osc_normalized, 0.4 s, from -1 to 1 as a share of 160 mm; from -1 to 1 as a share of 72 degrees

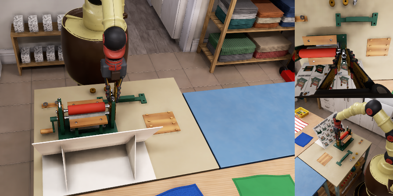R 568 -260 178, -1 0 -100, 40 92 0, 15. Base. Camera 1307 -782 1017, -53 51 -68, 62 78 11

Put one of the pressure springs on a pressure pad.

[-0.001, -0.001, -0.008, 0.000, 0.000, 0.000, 0.54, 0.000, 0.000, 0.000]
